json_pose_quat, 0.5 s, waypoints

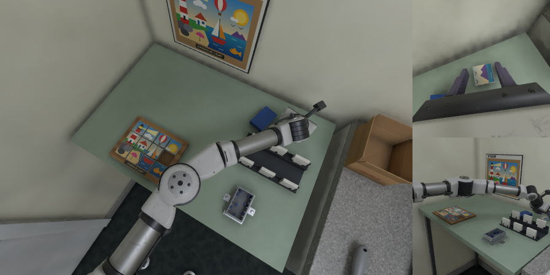R 990 -393 884, 65 -26 -72, -37 -93 0, 60. Base. Camera 553 -167 1561, 34 12 -93, 31 -95 -1
{"arm": {"position": [0.990, -0.393, 0.884], "rotation": [0.072, 0.910, -0.173, 0.369], "gripper": 0.060}, "base": [0.000, 0.000, 0.000]}

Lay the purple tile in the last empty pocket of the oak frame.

{"arm": {"position": [0.989, -0.393, 0.870]}}
